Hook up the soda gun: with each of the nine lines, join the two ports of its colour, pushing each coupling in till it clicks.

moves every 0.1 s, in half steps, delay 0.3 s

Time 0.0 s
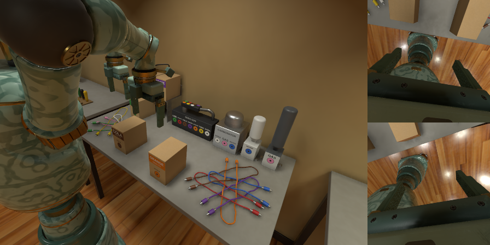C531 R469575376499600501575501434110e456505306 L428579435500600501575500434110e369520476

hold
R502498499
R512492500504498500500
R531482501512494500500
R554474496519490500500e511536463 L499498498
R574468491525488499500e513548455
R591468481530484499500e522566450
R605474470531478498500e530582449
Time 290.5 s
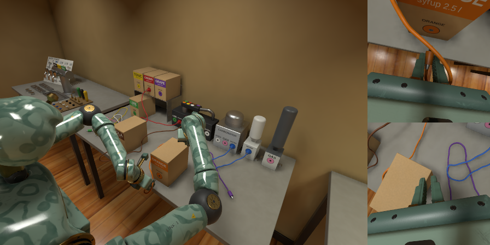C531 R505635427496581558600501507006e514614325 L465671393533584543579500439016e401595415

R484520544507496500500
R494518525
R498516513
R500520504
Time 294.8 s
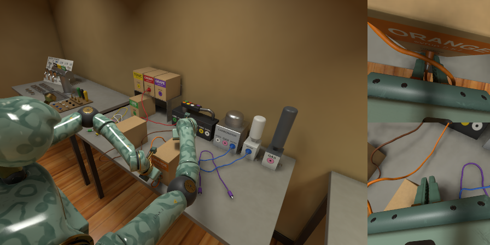C531 R499645446493575566599500512004e499617339 L472672403531586540579500439016e399599417

L498498501
L497498499
hold
hold
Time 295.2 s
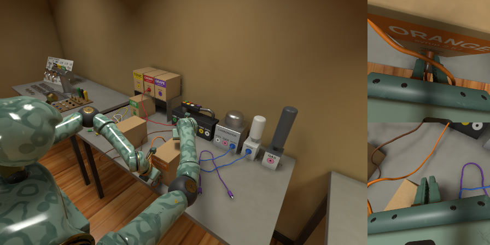C531 R499645446492575565599500512005e499617339 L472672403533585542579500439016e398599417

L500498500500500500500
hold
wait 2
L497498499500500500511
hold
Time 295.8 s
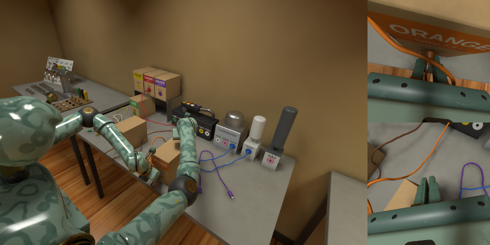C531 R499645446492576565599500512005e499617339 L472672403533585542579499439016e398599417

L497498499503500501500
hold
hold
hold
R495514496 L498498497
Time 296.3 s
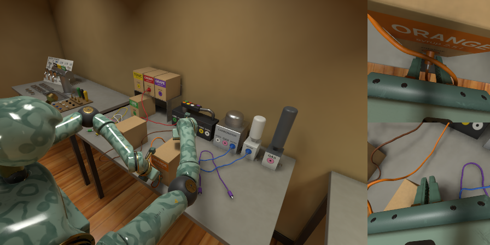C531 R499645446492576565599500512005e499617339 L471672403533584542579500439027e398599417

R494506494 L496492493
R495494491 L492484491
R495474487497496499500 L486470485
R498456478496492500500 L479456473497500502500
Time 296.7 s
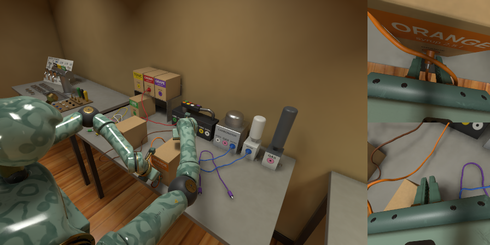C531 R499645446492576565599500512005e499617339 L471671403533584543579500439027e398598417

R510454462493482500500 L473442462493500504500
R520474447487472498500 L471438459492500507500
R529492427484460496500 L474436455492506510500
R536504411481450495500 L478442455490516511500
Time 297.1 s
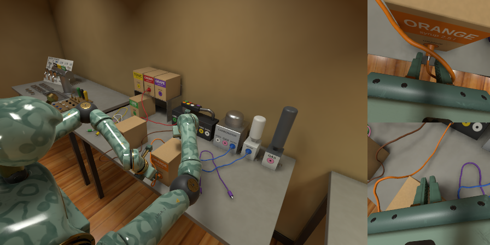C531 R499639442490577562599500516006e501615338 L467664398532585541579500438027e397593417

R540512402479444492500 L490456459489530509500
R543516400479440489500 L502474468492544507500
R547518398481440488500 L513490474495556508500
R550518396480440486500 L518500475497564506500
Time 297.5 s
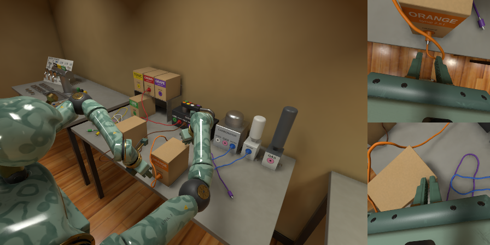C531 R506638426475585547589500546006e507613333 L462651389530589533573501432027e394583416

R549518399484442484500 L521502476498566504500
R550516400485442483503 L520502479498568504500
R551518398488440484500 L520504479498568504500
R549516402493440488503 L519504477499566503500
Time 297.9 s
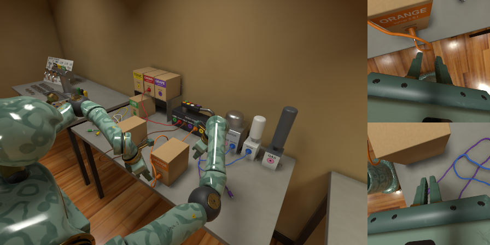C531 R516642404469592523560500580006e514613326 L465649383536592516537501407027e391587420

R550516400496440493500 L517504478500568504500
R549516402496442498504e534490436 L514504480502568503500
R549516402497440499500e534480431 L513508483501568502500
R549514402498440501505e529478427 L510510485501568502500
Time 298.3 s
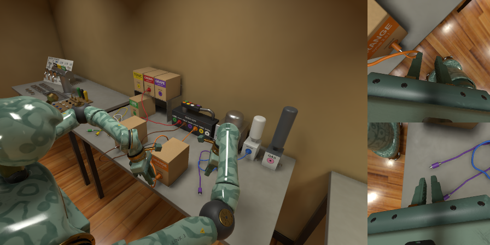C531 R527646383474596505520500598011e521614315 L470650379536593496487501401027e390596421

R550514403498442504500e523478433 L508512486500568500500
R550514403498442504504e518480436 L506514487500568500500
R550512403498442501500e515482435 L505514488500568500500
R545512408498446501503e511486440 L506512490500568500500
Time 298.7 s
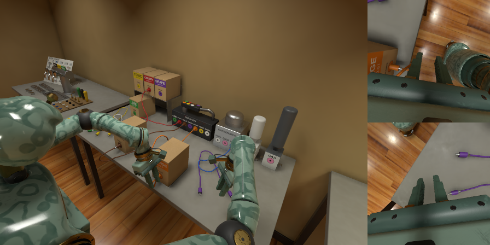C531 R537649361475597493475501597020e528612300 L472652375527594480440500420027e393604420

R541512420498452501500e507488449 L504514491500568500500
R532510437498460501500e503494459 L504514491502564499500
R521504457498472501500e501496469 L503512494500556500500
R513502474500484500500 L501508495500546500500
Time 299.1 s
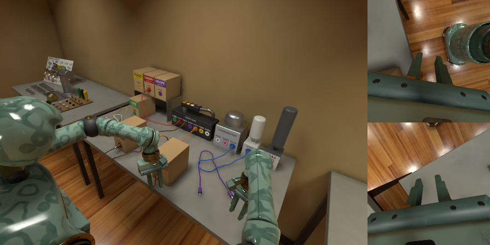C531 R548652341480596483438501578027e531608285 L474655373513594469408500461027e399610417

R506500490500494500500 L501506497499530498500
L499504498499516498500
L500500500500508500500
hold
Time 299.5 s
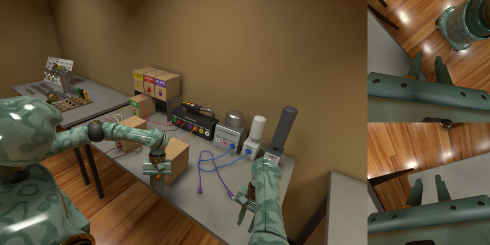C531 R552654333483596479425501566027e531607279 L474657372500594466400500499027e406613412

L499498498
R499498498 L497500499
B501500500
B502499500
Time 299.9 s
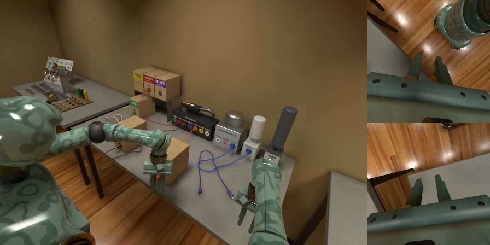C531 R552654333483596479425501566027e531607279 L475658372498594466400500505027e407614411

B503498500
B505498500
B508497500
B510496500
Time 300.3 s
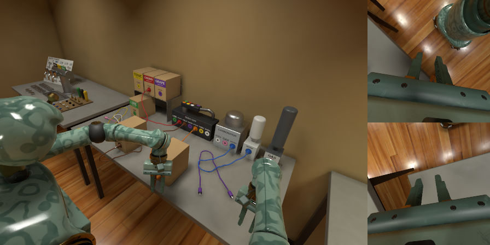C531 R553653333483596479425501566027e532607279 L475658372498594466400500505027e407614411

B511495500
B512494500
B514493500
B516492500
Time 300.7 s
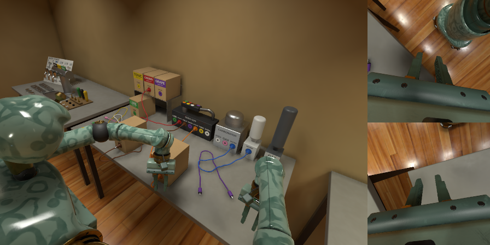C531 R556654335483596479425501566027e535607280 L478658374498594466400500505027e410614413

B518492500
B519491500
B519491500
B520491500
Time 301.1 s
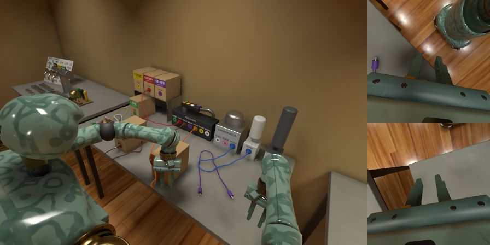C531 R563654338483596479425501566027e541607283 L485658377498594466400500505027e416614416

B521490500
B521490500
B522490500
B523490500
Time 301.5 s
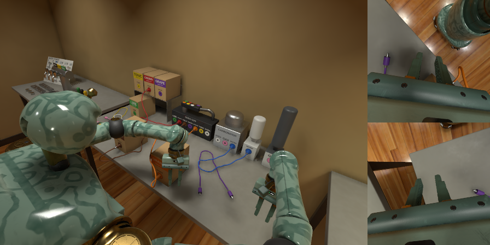C531 R571653343483596479425501566027e549607288 L493658381498594466400500505027e425614420

B523490500
R500500500 B522490500
B521490500
B521490500
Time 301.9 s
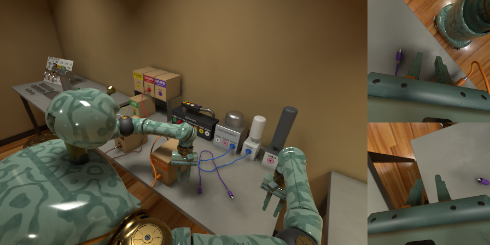C531 R581653348483596479425501566027e559607293 L503658386498594466400500505027e434614425

B520491500
B519491500
B518491501
B517492501
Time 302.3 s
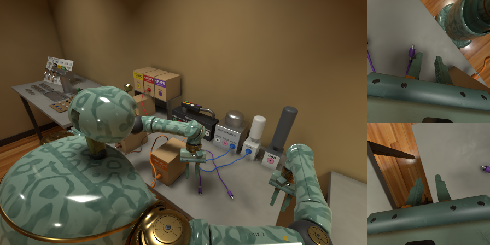C531 R590654352483596479425501566027e568607298 L512658391498594466400500505027e443614430

B516493500
B514494500
B512494500
B510495500
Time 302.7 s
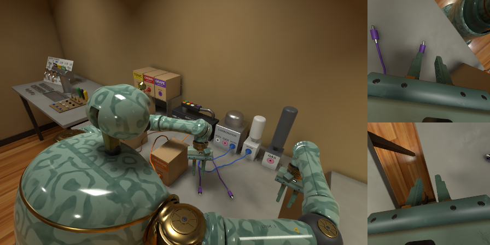C531 R598654357483596479425501566027e576607302 L520658395498594466400500504027e451614434

B509496500
B507497500
B505498500
hold
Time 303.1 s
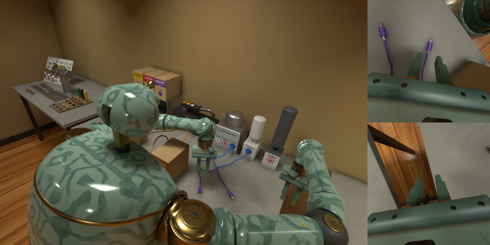C531 R603654359483596479425501566027e581607305 L525658398498594466400500504027e456614437

hold
hold
hold
hold
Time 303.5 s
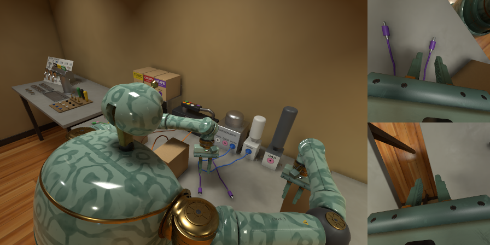C531 R604654360483596479425501566027e583607306 L526658399498594466400500504027e458614438

hold
Le499476503
Le499456505
Le500452504
Le501460502
hold
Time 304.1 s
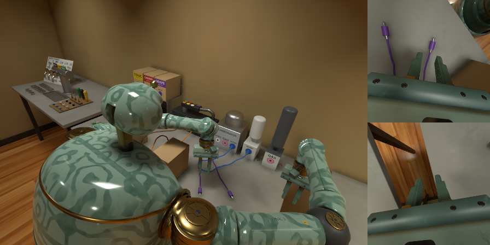C531 R604654360483596479425501566027e583607306 L526658399498594466400500504027e458612438

hold
L500498500
hold
hold
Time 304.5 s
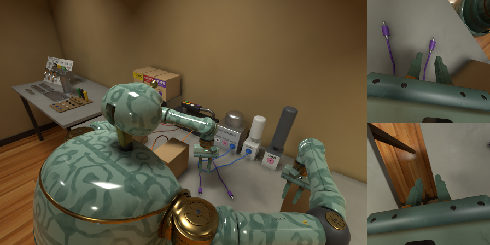C531 R604654360483596479425501566027e583607306 L526658399498594466400500505027e458604439

Le500490500
Le503472498
Le504456495
Le502448492
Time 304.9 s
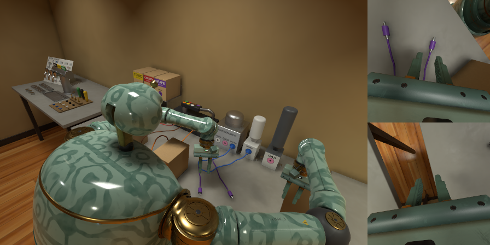C531 R604654360483596479425501566027e583607306 L526658399498594466400500504027e458604439

L498498501e503448489
Le502466492
hold
hold
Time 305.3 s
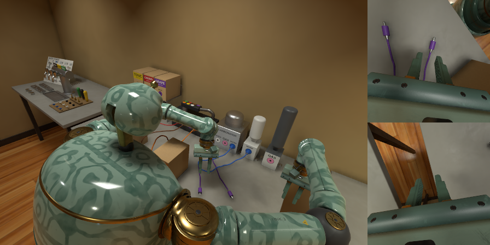C531 R604654360483596479425501566027e583607306 L526658399498594466400500505027e459596438

hold
hold
L496508498497502499500
L494520497496502500500
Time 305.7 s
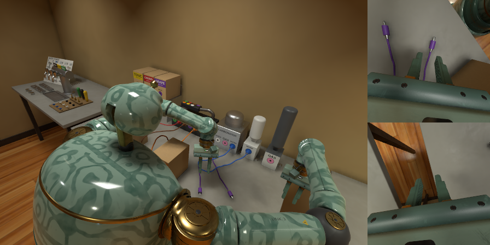C531 R604654360483596479425501566027e583607306 L526658399498594466400500504027e459591437

L489536493493504500500
L487548489490506499500
L488556484490506499500
L491556480493504500500
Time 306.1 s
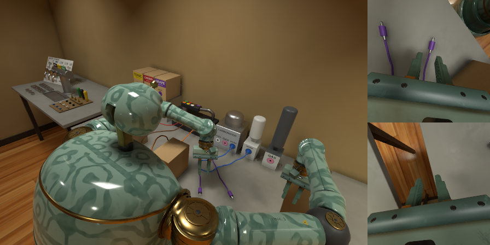C531 R604654360483596479425501566027e583607306 L525661398498593464400500506027e459593437

L494550478
L497544479
L499534482
L497526488e506508494
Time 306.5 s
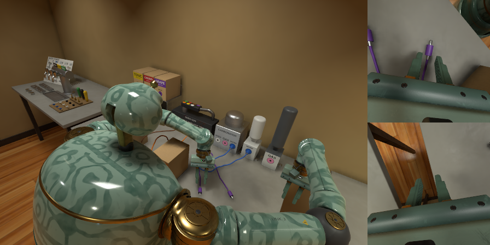C531 R604654360483596479425501566027e583607306 L523673395496591458400500510027e459603439

L498516492
L499508494
hold
hold
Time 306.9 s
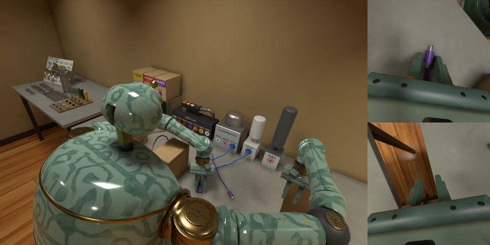C531 R604654360483596479425501566027e583607306 L523681392496591458400500509027e460608437

L499500498500500500472
hold
hold
hold
hold
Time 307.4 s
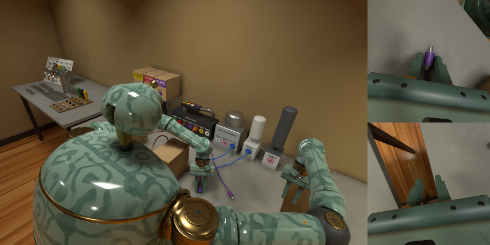C531 R604654360483596479425501566027e583607306 L523681391496591458400500509017e461609437

hold
R490500506500494500500 L500492500
R477502516500488500500 L499482503
R458502527498478501500e500494519 L494468510504498500500
R442504539497466502500e498492529 L490454518512498500500
R427506550497458502500e497496541 L482438529522498498500
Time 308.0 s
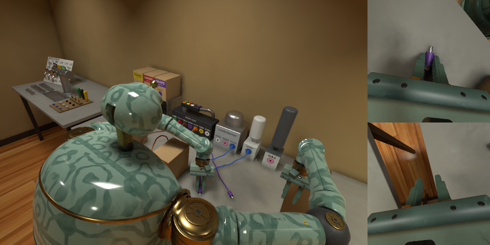C531 R604654361484596479423501564027e583607306 L523681391496591458400500509016e461608437

R420508557498454504500e494494552 L474430539527496498500
R415508560497452502500e489494560 L465422546525494499500
R413510561497450502500e485498565 L459420548517492501500
R415510560497450502500e481494570 L458420543497492502500
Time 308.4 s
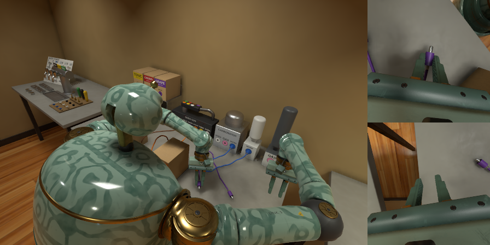C531 R592655369488596473410501545027e583606312 L521671395498594466400500508016e458598439

R419508560497452502500e477496574 L460422538478494502500
R428506554496458500500 L463428531466494502500
R435508548497464499500 L470436525463496501500
R454504532500474500500 L479454515469498499500e462526522
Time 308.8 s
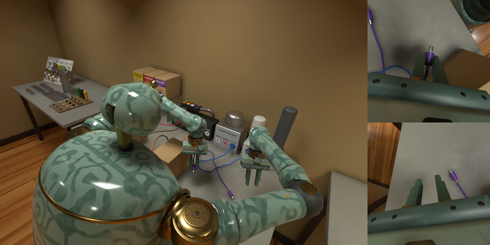C531 R573657382498595468400501508027e580605327 L513654405500597476400501502016e448583443

R473502518499484503500 L488474507479498501500e477530516
R486500508499492503500e494494513 L495488503
R495500503500498500500
hold
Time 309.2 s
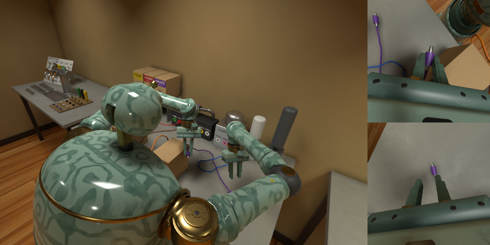C531 R559659393507594467402501480027e574605340 L506641410501589454400501499016e435585449

L499498498500500500500
R499500498
R497508499495500499500
R496518500489500497500
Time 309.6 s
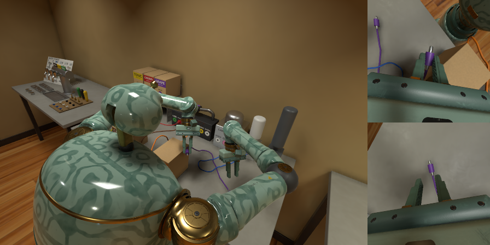C531 R558659394508594467403500477027e574605342 L506639411501587450400500499016e434587450

R494534501484500496500
R493548500481500495500
R495556491481500495500e478516529
R500556484486500496500e486520515
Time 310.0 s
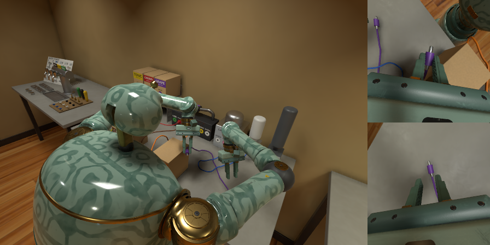C531 R557662394509592461403500477027e572605345 L506639411501587450400500499016e434587450

R504548479
R505542476
R504534479
R501526483500500500500
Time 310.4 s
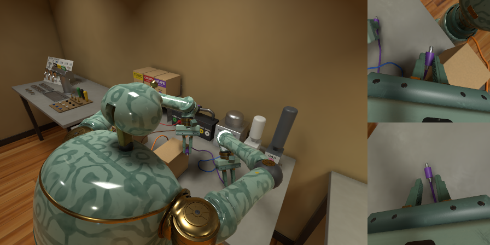C531 R556675392512586450403500477027e568609351 L505639411501587450400500499016e434587450

R500516488
R500510493
hold
hold
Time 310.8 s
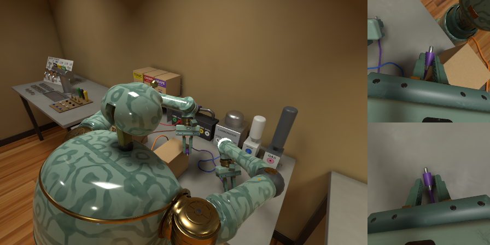C531 R557682388512586450403500477027e569615347 L506639411501587450400500499016e434587450

R500498500500500500473
hold
hold
hold
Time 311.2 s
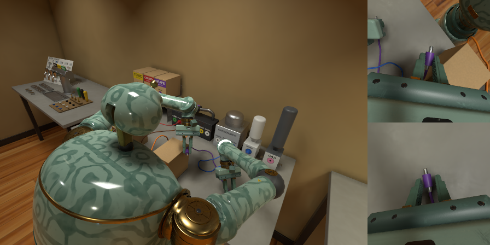C531 R557683387512586450403500477026e569616347 L506639411501587450400500499016e434587450

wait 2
R500490500 L497498499500496500500
R498480501 L496496500503490501500e489502504
R495464508503500501500 L493494504503486501500
R495448515504500500500 L491492505503484501500e479506508
R493434520509504499500 L490490506504480500500e474496506
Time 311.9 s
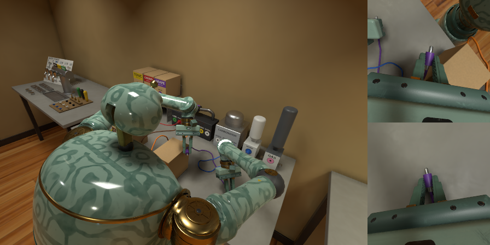C531 R557682387512586450403500477016e570616347 L505639411501587450400500498016e434587450

R488428523511510503500 L488490507505476501500e470484504
R484430521514524504500 L486488511506470503500e467482503
R483442515513536502500 L484486512508466502500e462476502
R481454507509550499500 L482484513508462502500
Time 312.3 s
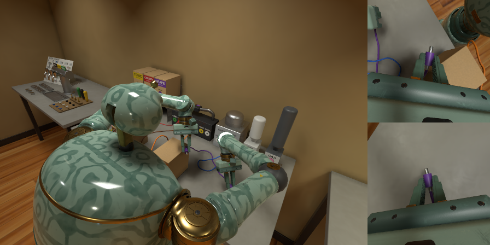C531 R557672391511588453403501478016e570608347 L504638412507588453401500485016e429587452

R477464500507560500500 L480484514508460505500
R477470497507564500500 L480484514508462505500
R478472494506568499500 L480486514508462505500
R478472494505568497500 L481484511506462506500
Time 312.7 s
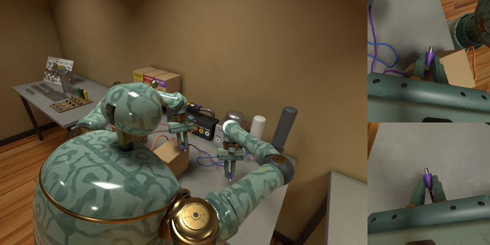C531 R553659394499592460400501504016e571599346 L501635415517590461408500461016e421582452

R479472496507568496500 L479484512507460508500
R482472497507566496500 L479484512507462508500
R482470497505568497500 L479484515506462506500e474462483
R482472497502568496500 L479484515504462507500
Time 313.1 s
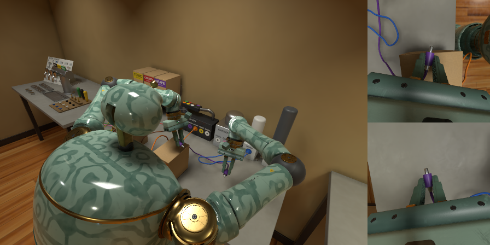C531 R548652393482593469415501552016e574593340 L497632418524593471424500435016e414576451

R483472499504566495500 L478484513503460505500
R483470499503566494500e504464463 L478484513503460505500
R485470498501566495500 L478484511503462505500
R485470498502568496500 L479484512501462502500
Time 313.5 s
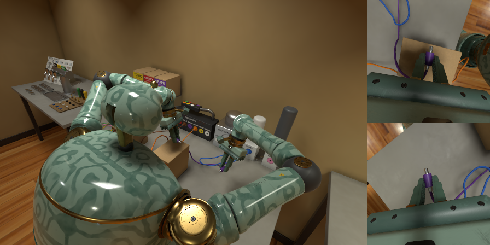C531 R544646393472595484452500588016e577588331 L492629421526595482446499416016e409568447

R486472496501568497500 L479486512501460497500e469492491
R485470498500568500500 L479484512500460496500e466500494
R485470498501566502500 L479482512500460496500e468498493
R485470498503566505500 L479482512500462496500e469500495
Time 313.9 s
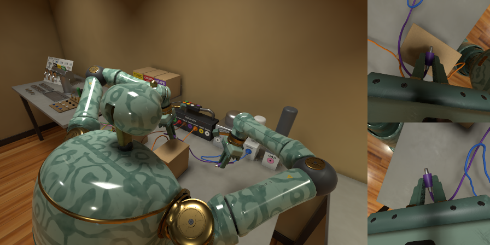C531 R541640393472596501501500600016e578581323 L488626424528596492473500404016e403562444

R486470496504566507500 L479484512501462495500e470504497
R487470498507566508500 L480484514502460492500e469510499
R487470498507568508500 L480484514502460492500e473514502
R487470498506568506500 L479484512503462494500e479510501
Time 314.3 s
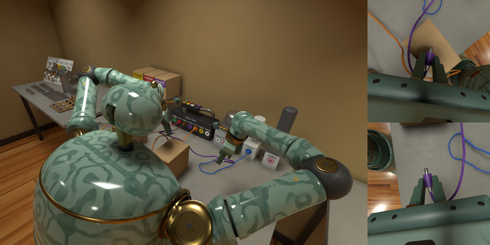C531 R538634392475596515550499587016e577575316 L483623427533594501503500400016e396562443

R489470497506566503500 L479484512503462494500e480506498
R489470497508566502500e483468482 L478484513503460494500e482502497
R491470496508568502500e488480491 L478484513503460494500e485500498
R492470495510568501500e489482502 L478484513504462495500e491500496
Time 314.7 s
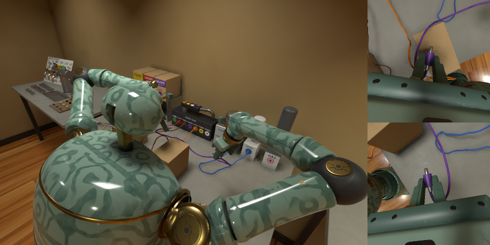C531 R535627392482593531586500551016e574568309 L479619430537592513533500405016e390565443

R492470495509568499500e487480510 L480484514504466495500e494500497
R492470495509568499500e482476520 L481486511505468497500e497498499
R492468495511566498500e477472528 L483488510505472497500
R493472492508560498500e476470530 L485490506503478498500e500500500
